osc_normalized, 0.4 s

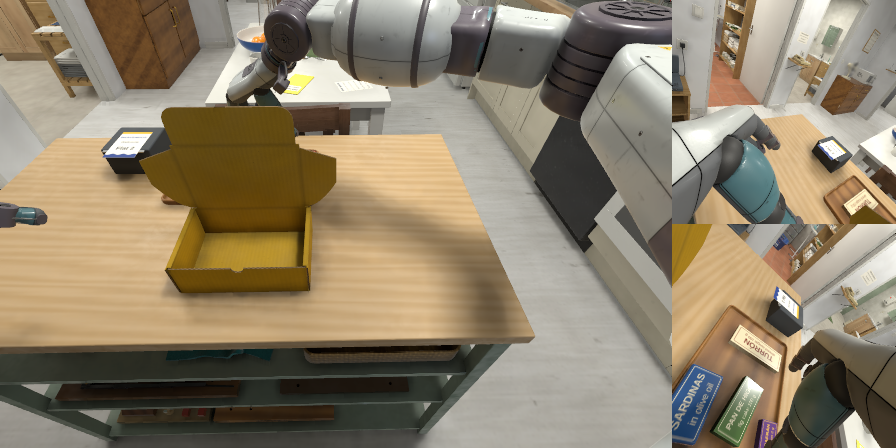R 896 -155 137, 20 -17 -96, 62 78 -1, 85, tips 21 -14 152, 22 129 153, 9 55 93. L 664 242 243, 54 -56 -62, -70 -71 4, 83, tips 21 14 152, 22 -125 154, 8 -54 93. Base. Camera 217 -33 516, 63 -28 -72, -41 -91 0

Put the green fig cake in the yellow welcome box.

[0.003, 0.029, -0.163, 0.000, 0.000, 0.000, -0.44, 0.000, 0.000, 0.000, 0.000, 0.000, 0.000, 0.000, 0.000, 0.000, 0.000, 0.000, 0.000, 0.000, 0.000, 0.000, -0.40, 0.000, 0.000, 0.000, 0.000, 0.000, 0.000, 0.000, 0.000, 0.000, 0.000, 0.000, 0.000]
